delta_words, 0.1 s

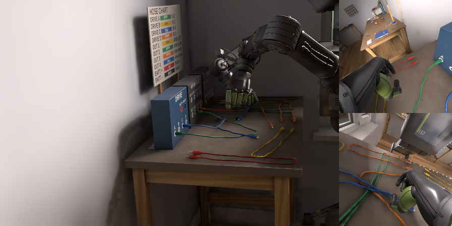R 308 469 1762, 10 98 17, 86 0 -51, 13, tips 17 27 107, 17 67 108, 6 43 73, -10 40 65, -22 39 58. L 181 367 1380, -23 97 7, 30 0 95, 9, tips 18 -30 107, 18 -64 108, 7 -43 74, -10 -40 66, -21 -39 59. Base. Camera 504, -2 26 97, 100 7 0

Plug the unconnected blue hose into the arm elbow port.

R right 24 up 9 away 47 ccw 2 open 1t500499499i501500500m500500501r500500501l500500500 L away 1 open 1t499501499i500500500m500499499r500500500l501500500 B500500500
